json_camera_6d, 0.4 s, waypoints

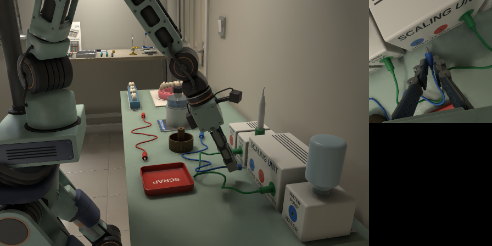R 119 99 841, 42 84 34, -3 38 -92, 14. Base. Camera 450, 0 -94 -35
{"arm": {"position": [0.119, 0.099, 0.841], "rotation": [0.906, -0.382, -0.184, -0.027, 0.382, -0.924], "gripper": 0.014}, "base": [0.000, 0.000, 0.000]}

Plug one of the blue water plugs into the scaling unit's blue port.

{"arm": {"position": [0.116, 0.097, 0.851], "rotation": [0.859, -0.511, -0.026, 0.186, 0.360, -0.914], "gripper": 0.000}, "base": [0.000, 0.000, 0.000]}
